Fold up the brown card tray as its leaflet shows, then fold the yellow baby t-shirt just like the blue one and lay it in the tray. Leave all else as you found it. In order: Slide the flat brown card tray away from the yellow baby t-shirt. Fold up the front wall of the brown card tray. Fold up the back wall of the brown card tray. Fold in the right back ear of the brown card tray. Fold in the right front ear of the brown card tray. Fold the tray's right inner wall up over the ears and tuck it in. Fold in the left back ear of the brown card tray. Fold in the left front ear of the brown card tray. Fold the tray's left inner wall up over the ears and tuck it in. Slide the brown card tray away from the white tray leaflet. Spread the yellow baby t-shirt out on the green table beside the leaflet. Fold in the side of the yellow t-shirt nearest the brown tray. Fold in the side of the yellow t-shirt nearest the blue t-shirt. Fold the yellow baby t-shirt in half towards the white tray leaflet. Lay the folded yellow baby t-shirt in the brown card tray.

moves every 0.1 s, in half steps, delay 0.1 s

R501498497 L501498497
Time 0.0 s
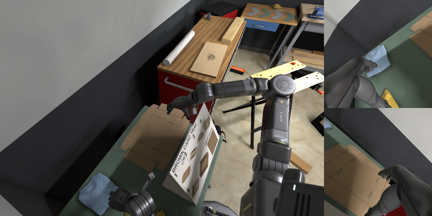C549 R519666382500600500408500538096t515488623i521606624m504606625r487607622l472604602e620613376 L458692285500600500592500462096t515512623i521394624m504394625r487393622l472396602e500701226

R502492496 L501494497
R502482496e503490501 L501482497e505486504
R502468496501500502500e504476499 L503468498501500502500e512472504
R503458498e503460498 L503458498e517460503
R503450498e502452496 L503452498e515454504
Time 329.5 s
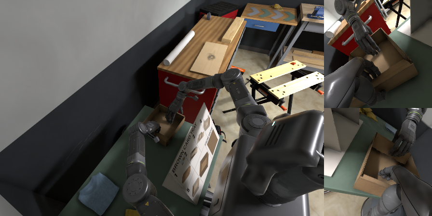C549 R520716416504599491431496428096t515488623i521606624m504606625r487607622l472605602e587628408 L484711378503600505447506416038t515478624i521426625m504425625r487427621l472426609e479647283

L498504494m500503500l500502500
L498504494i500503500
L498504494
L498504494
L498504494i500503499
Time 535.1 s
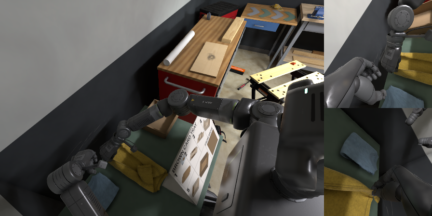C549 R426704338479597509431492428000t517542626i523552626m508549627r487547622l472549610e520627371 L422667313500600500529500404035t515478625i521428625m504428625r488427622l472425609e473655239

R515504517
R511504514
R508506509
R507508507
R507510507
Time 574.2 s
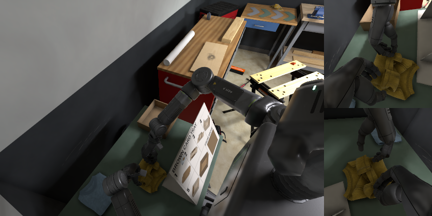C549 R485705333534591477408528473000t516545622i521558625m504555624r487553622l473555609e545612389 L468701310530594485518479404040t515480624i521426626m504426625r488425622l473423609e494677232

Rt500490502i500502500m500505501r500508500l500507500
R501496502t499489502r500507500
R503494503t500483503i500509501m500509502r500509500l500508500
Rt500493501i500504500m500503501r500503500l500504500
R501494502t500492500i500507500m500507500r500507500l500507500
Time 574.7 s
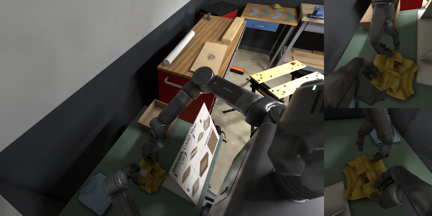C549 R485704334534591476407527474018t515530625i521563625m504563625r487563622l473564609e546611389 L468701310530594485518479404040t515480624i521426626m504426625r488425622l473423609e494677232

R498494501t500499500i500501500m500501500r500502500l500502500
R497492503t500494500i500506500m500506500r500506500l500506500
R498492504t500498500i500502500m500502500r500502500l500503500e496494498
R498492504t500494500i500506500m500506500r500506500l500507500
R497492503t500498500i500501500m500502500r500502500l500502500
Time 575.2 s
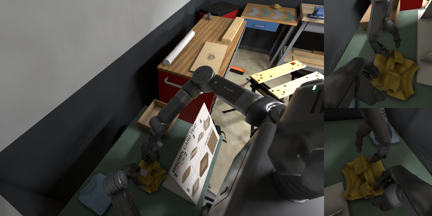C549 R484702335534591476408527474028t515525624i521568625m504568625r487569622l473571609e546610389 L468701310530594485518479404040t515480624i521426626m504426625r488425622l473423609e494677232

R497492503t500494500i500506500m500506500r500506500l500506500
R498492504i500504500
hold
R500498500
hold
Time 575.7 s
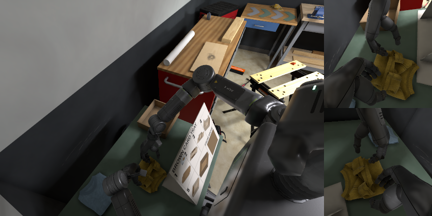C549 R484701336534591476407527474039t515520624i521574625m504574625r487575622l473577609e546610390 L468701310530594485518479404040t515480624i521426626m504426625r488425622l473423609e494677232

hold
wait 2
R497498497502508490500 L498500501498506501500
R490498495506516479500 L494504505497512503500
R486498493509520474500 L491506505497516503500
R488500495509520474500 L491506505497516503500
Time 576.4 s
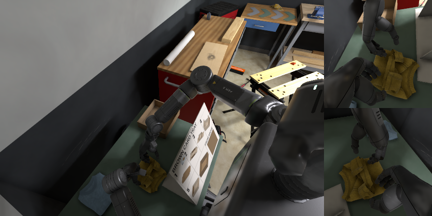C549 R482701335542587475410539484039t515520624i521574625m504574625r487575622l473577609e541609386 L467702311527594482511478403040t515480624i521426626m504426625r488425622l473423609e491676233

R489500494509520474500 L491504505497516503500
R492500494509518476500 L494504505497514503500
R496504495505510485500e485512483 L500508503498510501500
R502508499 L503512500
R504512499e507524502 L504512499
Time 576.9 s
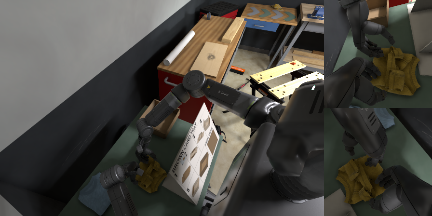C549 R480703334554580474417555497039t515520624i521574625m504574625r487575622l473577609e535610380 L465705312524594477502476403040t515480624i521426626m504426625r488425622l473423609e488675235

R504512499e507522502 L504512499
R504514499e506522500 L504512499
R504512499e507520502 L504512499
hold
hold
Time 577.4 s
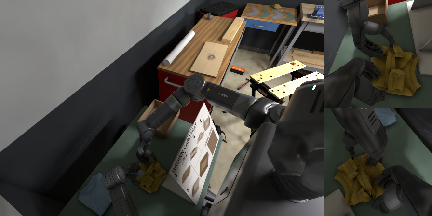C549 R481706334554580474416555496039t515520624i521574625m504574625r487575622l473577609e536616381 L465708312524594477502476403040t515480624i521426626m504426625r488426622l473423609e490675235

hold
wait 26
R507502496 L509502495
R515504492501502502500 L516504491
R518502490 L519502491
R516498491 L518498490499500498500
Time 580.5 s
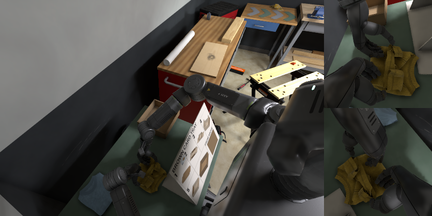C549 R483707333553581474416554497039t515520624i521574625m504574625r487575622l473577609e537615381 L467709311524594477502476403040t515480624i521426626m504426625r488425622l473423609e491676233

R515498492 L516496491
R515496492 L516498491
R516492491 L516494491
R518488490 L516488491
R516488491 L516486491
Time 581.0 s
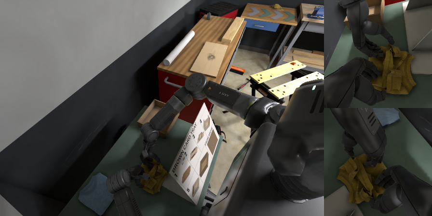C549 R486706331553581474416554498039t515520624i521574625m504574625r487575622l473577609e538613383 L471708308525594477502476403040t515480624i521426626m504426625r488425622l473423609e493676230

R515488492 L515488492
R510492494 L509492495
hold
L502498499
hold
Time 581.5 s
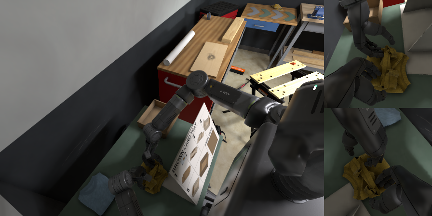C549 R489704329553581474416554498039t515520624i521574625m504574625r487575622l473577609e539612383 L473706307525594477502476403040t515480624i521426625m504426625r488425622l473423609e494677229

R498496501 L498496501
R484486509502498499500 L481484506
R472476517 L460472512501498502500
R474478513500500503500 L438466517507496508500
R483486505500500506500t500499500i500501500m500501500 L425468521512494514500
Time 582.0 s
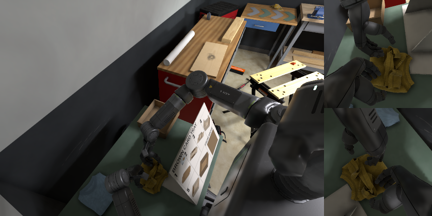C549 R485701331553581475416555497039t515520624i521574625m504574625r487575622l473577609e538612383 L467702309524594478503476403040t515480624i521426626m504426625r488425622l473423609e488674233

R490488501501500507500 L422468521515492517500
R493488498502500506500r500501500l500501500 L421468519513492518500
R493490498502500506500 L419468520513492518500
R490492498501502507500e495488497 L422468521515494517500
R483498496506510510500e486482491 L432466517513494515500
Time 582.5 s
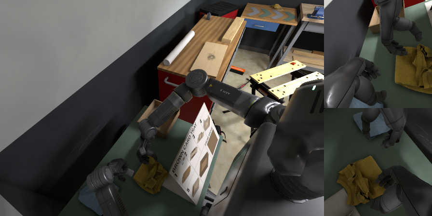C549 R481699332549584476413550498041t515519624i521575625m504575625r487576622l473578609e537609383 L445695315511599491512489401040t515480624i521426625m504426625r488425622l473423609e480669236

R479506494515520514500t500499500i500501500m500501500e481484485 L444462512511494512500
R479510492519524515500e484498485 L448460508508496512500
R478510493519522515500e488512486 L450458507508496512500
R476512491517522517500e491528487 L450462507509496511500
R478512493517524517500r500501500l500501500e490530485 L450460507509496511500e482484516
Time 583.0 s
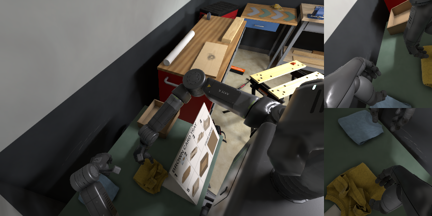C549 R474702330534592481409538519043t515518624i521576625m504576625r487576622l473578609e534610379 L429685318500600500517500401040t515480624i521426626m504426625r488425622l473423609e474665239

R476510494519524515500e484524479 L451458508509494511500
R476512491519524515500 L451462508506494510500
R475510493517524517500e481528472 L450460510506496510500
R479512492516522515500e489540475 L453462507508496509500
R488506495511514509500e493528483 L471476504505498506500
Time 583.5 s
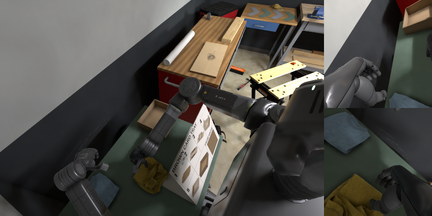C549 R467705329517598490412519544043t515518624i521576625m504576625r487577622l473579609e530618373 L415675321491599507520508402040t515480624i521426626m504426625r488425622l473423609e469660243

Re496508493
L504496502500500503500
hold
hold
hold
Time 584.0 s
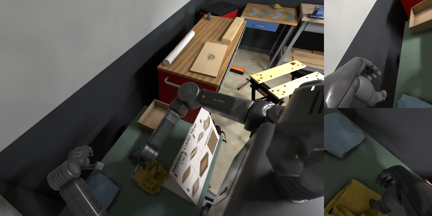C549 R465706328514599493414516548043t515518624i521576625m504576625r487577622l473579609e529619372 L412673321489599508521511403040t515480624i521426626m504426625r488425622l473423609e468659243

hold
R507500496497500497500t500501500r500496500l500496500
R513502491496500495500t501506500i500497500m500498500r500494500l500494500
R518502490496500495500t500502500i500498500r500498500l500498500
R518502490496500493500t500507500i500493500m500492500r500495500l500495500 L503498500
R516502491496500493500t500504500i500490500m500489500r500494500l500495500
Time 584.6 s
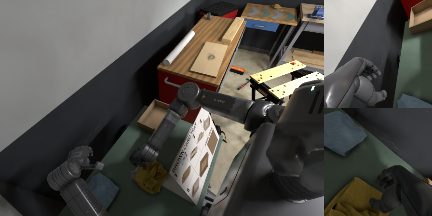C549 R468707327517598490414520547037t515521624i521574625m504574625r487572622l473574609e530619372 L412673321489599508521511403040t515480624i521426626m504426625r488425622l473423609e468659243

R513502491495500494500i500495500m500495500
R510508494t500504500i500495500m500495500r500495500l500495500
R506516498t500504500i500497500
R504518499t500504500i500497500
R503518500t500505499i500497499m500498499r500494500l500494500
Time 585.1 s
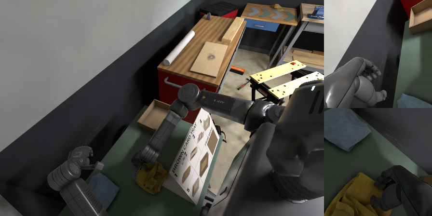C549 R470710325521597488415524547022t515528624i521564625m504564625r487565622l473567609e530622372 L412673321489599508521510403040t515480624i521426626m504426625r488425622l473423609e468659243

R498510504t500501500i500499500m500499500r500499500l500499500
R494502505i500501500r500501500
R492498507t500499500
R492500507i500501500
R492500507m500501500
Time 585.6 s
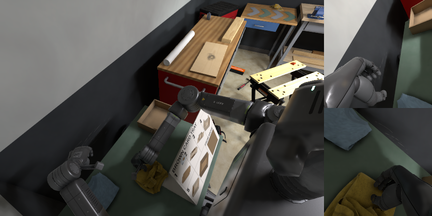C549 R469712326521597488415524547019t515530624i521564625m504563625r487564622l473566609e530623371 L412673321489599508521511403040t515480624i521426626m504426625r488425622l473423609e468659243

R492498507
R492498507
R492500507
R492500507
R492500507
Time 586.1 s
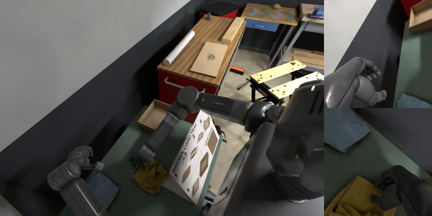C549 R466712327521597488415524547019t515530624i521564625m504564625r487565622l473566609e529623370 L412673321489599508521511403040t515480624i521426626m504426625r488425622l473423609e468659243

R494500505
R494500505
hold
hold
hold
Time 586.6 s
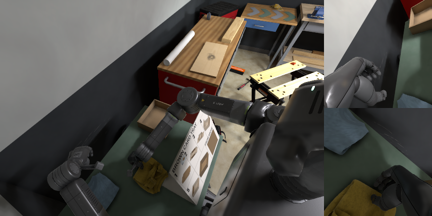C549 R464713329521597488415524547019t515530624i521564625m504564625r487565622l473566609e529624370 L412673321489599508521511403040t515480624i521426625m504426625r488425622l473423609e468659243

hold
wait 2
R503496500501500502500t500497500i500503500m500503500r500503500l500504500
R506494500504500505500
R507492499502500506500t500495500i500506500m500505500r500505500l500506500
R507492499502500506500t500497500i500503500m500503500r500503500l500503500e500490503
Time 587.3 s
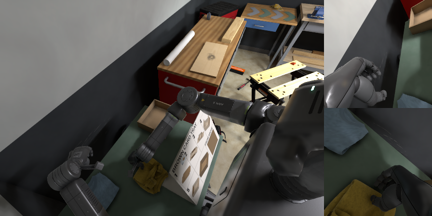C549 R464712329519598490414521547026t515527624i521567625m504567625r487568622l473570609e529623370 L412673321489599508521511403040t515480624i521426626m504426625r488425622l473423609e468659243

R508492501502500506500t500494500i500506500m500506500r500506500l500506500
R508492501504500505500t500497500i500502500m500503500r500503500l500502500
R508494501504500505500t500493500i500506500m500506500r500507499l500506500
R506494500502500506500
R506502500502500506500i500504500m500504500
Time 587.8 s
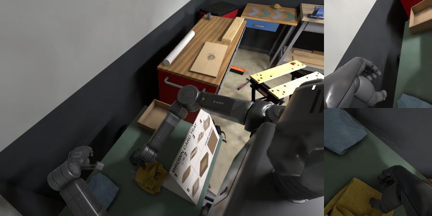C549 R466711329514599492413516547040t515519624i521574625m504575625r487576621l473577609e530622371 L412673321489599508521510403040t515480624i521426626m504426625r488425622l473423609e469659243

R504510499
R504514499503500503500
R503514500503500503500
R503514500501500504500
R503512500501500504500
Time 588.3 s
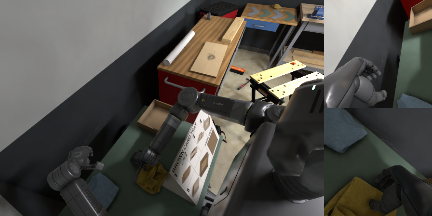C549 R466714328511599494413512548044t515518624i521576625m504576626r487577621l473578609e530625370 L412673321489599508521511403040t515480624i521426626m504426625r488425622l473423609e469659243

R504508502
hold
hold
Rt500500501
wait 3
R501500502
hold
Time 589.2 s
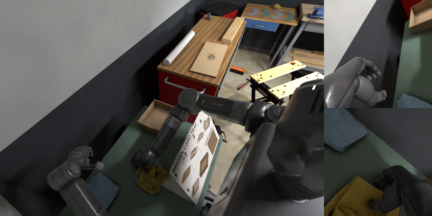C549 R466716329510599495413511548044t515517625i521576625m504576626r487577621l473578609e530626370 L412673321489599508521511403040t515480624i521426626m504426625r488425622l473423609e469659243

hold
Rt499501499
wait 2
R503500500
hold
R503502500
hold
R504502502
hold
R504504502t500502500m500499500r500496500l499497500
Rt500509499i500496499m500497499r500494500l499495500
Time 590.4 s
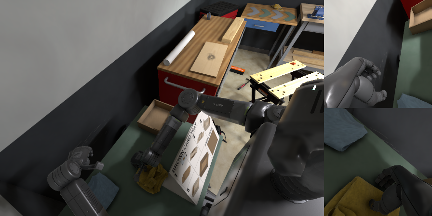C549 R466716329510599495413511548044t515517624i521576625m504576625r487577621l473578609e531626370 L412673321489599508521511403040t515480624i521426626m504426625r488425622l473423609e469659243

R506504500t501517497i500492499m500495499l500495500
Rt502524495i499488498m500494498r500496500
Rt502519496m500495499r500497500l500497500
Rt500492502i500504501m500501501r500502500l500502500
R503500500t499490504i501505502r500499500l500499500
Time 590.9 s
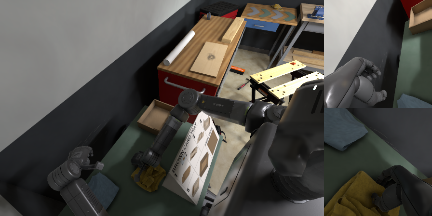C549 R466716329510599495413511548017t516536621i520565623m504570624r487570621l472572609e531626370 L412673321489599508521511403040t515480624i521426625m504426625r488425622l473423609e469659243

R504502499t499496502i500501501m500501501r500496500l500496500
Rt500507499i500494500m500497500
Rt501516496i500489498m500494499r500496500l500496500
R507502499t502520493i500489497m500493498r500497500l500497500
Rt502515495r500497500l500497500
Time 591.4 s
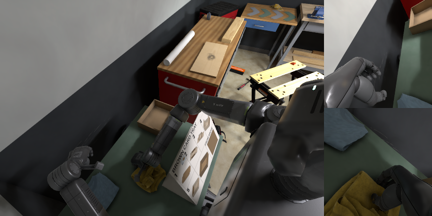C549 R466716328510599494413511548015t515536622i521563624m504568625r487566621l472568609e531626370 L412673321489599508521511403040t515480624i521426626m504426625r488425622l473423609e469659243

Ri500494499m500496500r500496500l500496500
R503502500t501506498i500495499m500498500
R504502499t501505499i500496499
Rt500502500i500497499m500499500r500498500l500498500
Rt501506499i499495499m500498500
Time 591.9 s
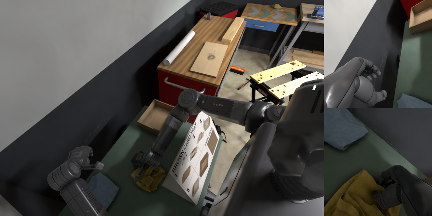C549 R467716328510599495413511548007t516541621i521562624m504564624r487561621l473563609e531627370 L412673321489599508521511403040t515480624i521426626m504426625r488425622l473423609e469659243

hold
R507504499t501513495i499491497m500496499r500499500l500499500
Rt502516494i500489497m500495499r500498500l500499500
R507502499t502517492i500488496m500495498
Ri500487496m501495498l500499500
Rt502517492m501494498r500498500l500498500
R504504499i499486496
R506502498
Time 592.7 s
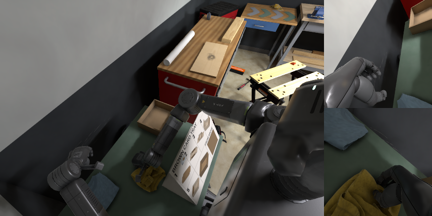C549 R467716328510599495413511548005t516542621i521562625m504562624r487559621l473561609e531627370 L412673321489599508521510403040t515480624i521426626m504426625r488425622l473423609e469659243

Rt502518492i499486495
R506504498i499485495r500499500l500499500
R507504499
R507502499r500498500
Rt502519492i500485495
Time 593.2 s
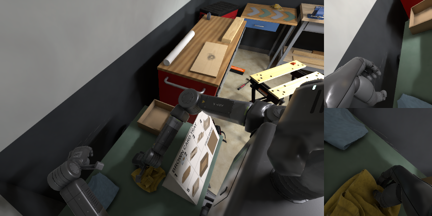C549 R467716328510599495413511548004t516542621i520562625m504561624r487558622l473559609e531627371 L412673321489599508521511403040t515480624i521426625m504426625r488425622l473423609e469659243

Rm500494499
hold
R506504498t502519491i499484494m500493498l500499500
Rt502520491r500499500
hold
R504504499l500499500
hold
Rr501499500
R503494500
R504488499
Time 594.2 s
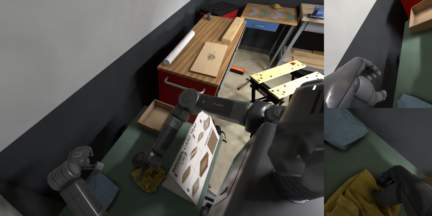C549 R468715328510599495413511548004t516542622i520562625m504561625r488557622l473558609e531626371 L412673321489599508521511403040t515480624i521426626m504426625r488425622l473423609e469659243

R504484499i500483494
R504478499
R503472500
R500470500r500499500
R500466500
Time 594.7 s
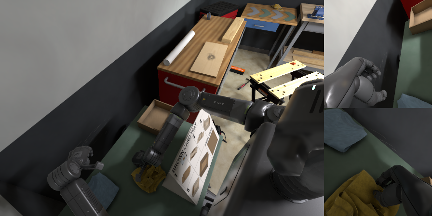C549 R468710328510599495413511548004t516542622i520562625m504560625r488556622l473558609e531623372 L412673321489599508521511403040t515480624i521426626m504426625r488425622l473423609e469659243

R501466502m500493497
R500466503e497476505
R498466501e495474504
R500472500t502521490
hold
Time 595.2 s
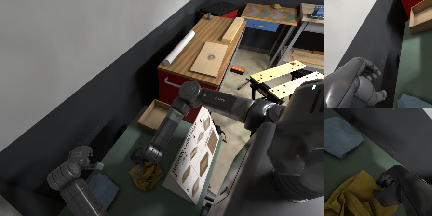C549 R467702328510599495413511548004t516542622i520562625m504560625r488555622l473558609e531618374 L412673321489599508521511403040t515480624i521426625m504426625r488425622l473423609e469659243

R503496500
hold
hold
hold
hold
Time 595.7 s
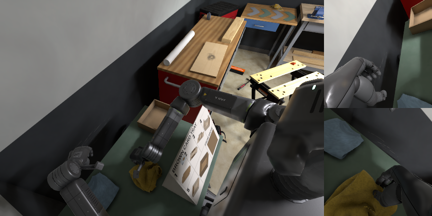C549 R467702328510599495413511548004t516542622i520562625m504560625r488555622l473558609e531618374 L412673321489599508521510403040t515480624i521426626m504426625r488425622l473423609e469659243

hold
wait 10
R503478500
R503460500501500502500
R501450502
R501452502501500502500
